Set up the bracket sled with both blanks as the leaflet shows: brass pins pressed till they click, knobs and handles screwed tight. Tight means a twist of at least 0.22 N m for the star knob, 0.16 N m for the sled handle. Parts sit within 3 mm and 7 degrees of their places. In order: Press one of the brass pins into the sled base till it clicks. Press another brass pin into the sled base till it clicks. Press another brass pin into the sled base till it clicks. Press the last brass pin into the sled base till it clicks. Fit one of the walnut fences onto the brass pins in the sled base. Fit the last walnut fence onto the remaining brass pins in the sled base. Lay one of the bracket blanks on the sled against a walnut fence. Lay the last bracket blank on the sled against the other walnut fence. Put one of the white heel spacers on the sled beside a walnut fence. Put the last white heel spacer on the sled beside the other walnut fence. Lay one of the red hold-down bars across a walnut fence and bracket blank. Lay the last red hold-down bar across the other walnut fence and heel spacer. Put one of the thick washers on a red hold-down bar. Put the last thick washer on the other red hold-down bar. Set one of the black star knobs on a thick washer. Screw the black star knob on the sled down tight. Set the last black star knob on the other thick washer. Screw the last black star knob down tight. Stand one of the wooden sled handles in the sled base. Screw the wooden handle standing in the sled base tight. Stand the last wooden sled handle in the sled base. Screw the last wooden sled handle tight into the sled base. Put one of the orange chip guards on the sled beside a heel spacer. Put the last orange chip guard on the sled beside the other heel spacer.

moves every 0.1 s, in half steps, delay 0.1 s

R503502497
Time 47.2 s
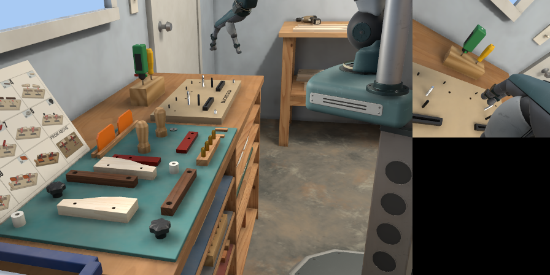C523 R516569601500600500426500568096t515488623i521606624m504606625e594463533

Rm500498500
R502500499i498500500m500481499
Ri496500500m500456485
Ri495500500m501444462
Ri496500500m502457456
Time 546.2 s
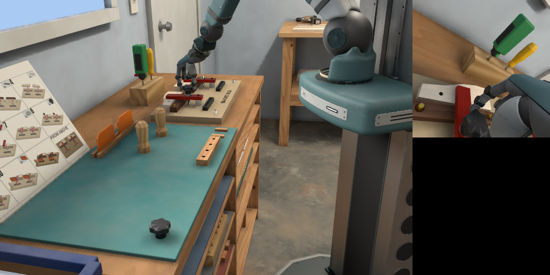C523 R481601597500600500430500571014t503526625i528567626m507544570e549482538

Rt515516495i491485494
Rt514517495i493483495
Rt512518495
Rt505500500i497500500
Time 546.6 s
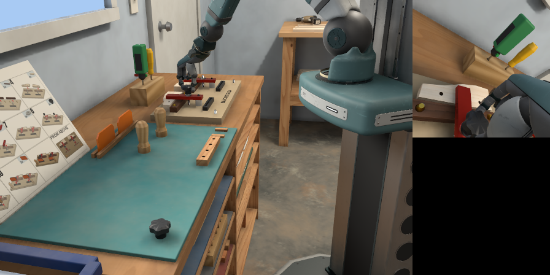C523 R481602597500600500430500571020t514523625i516571626m507544570e549482538

Rt502497500i499502500
Rt500495500i499504500
Rt496497499i503502499
Rt488499500i511499500
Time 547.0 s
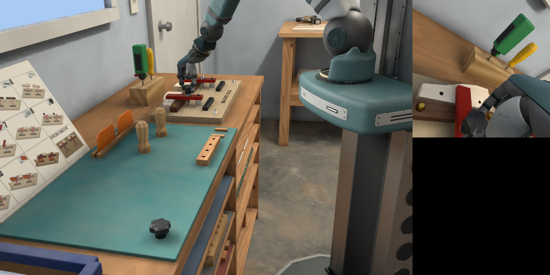C523 R482602597500600500430500571025t517520625i514574626m507544570e549482538

Rt482504500i517495500
Rt481508500i517492500
Rt490510499i510491499
Rt502514499i500488498
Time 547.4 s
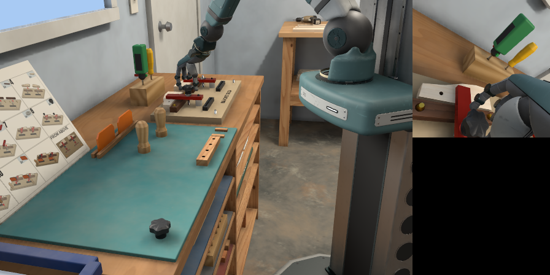C523 R482602597500600500430500571019t498523625i532569626m507544570e549482538

Rt510517499i492484497
Rt512516498i491484495
Rt514511499i492487496
Ri492487496
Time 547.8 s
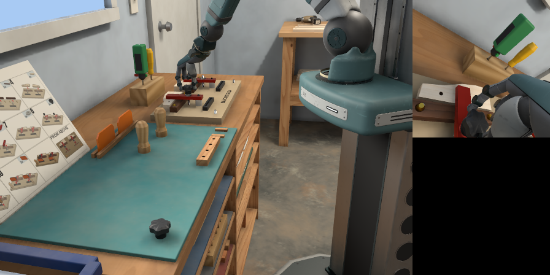C523 R482601597500600500430500571009t499530624i532564625m507544570e549482538

Rt515511498i491487495
Rt515512497i490487495
Rt516513496i491486495
Rt516515496i492485495
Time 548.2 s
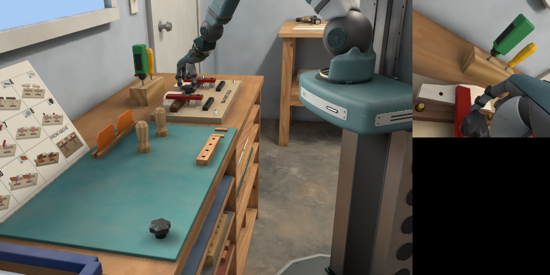C523 R481601597500600500430500571015t504526625i526568626m507544570e549482538

Rt514516495i493484495
Rt513518495
hold
Rt504498500i498502500
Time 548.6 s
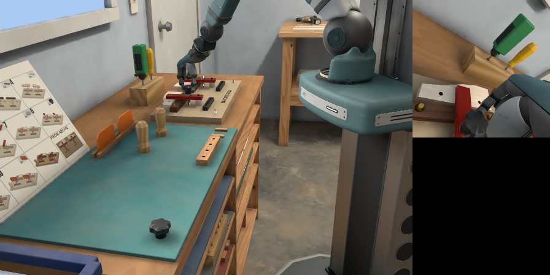C523 R481602597500600500430500571020t515523625i516570626m507544570e549482538

Rt501495500i498504500
Rt498495500i500504500
Rt491497500i507501500
Rt484502500i515497500
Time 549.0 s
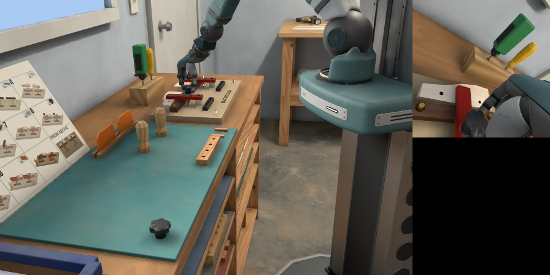C523 R482602597500600500430500571026t516519625i514574626m507544570e549482538

Rt481507499i518493499
Rt486509499i513492499
Rt497512500i504489499
Rt507515499i495485497
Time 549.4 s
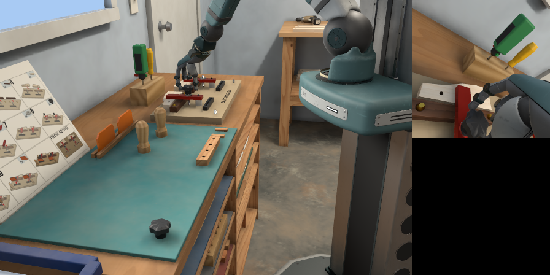C523 R482602597500600500430500571016t497525624i533567625m507544570e549482538

Rt512517498i491483496
Rt514511499i492487496
Ri492487496
Rt515511498i492487495
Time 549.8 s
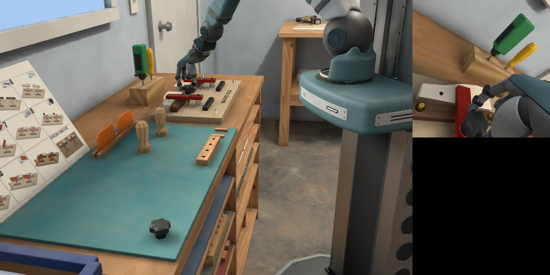C523 R482602597500600500430500571010t500529624i531564625m507544570e549482538

Rt514512497i491487495
Rt515513496i491487495
Rt515514496i491486495
Rt514516495i492485495
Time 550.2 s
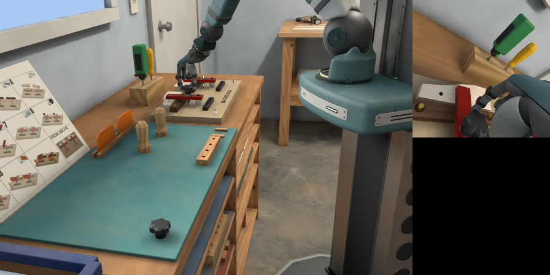C523 R481602597500600500430500571017t506525624i524568626m507544570e549482538

Rt513517495
hold
Rt504499500i498501500
R509500504t502496500i499504500
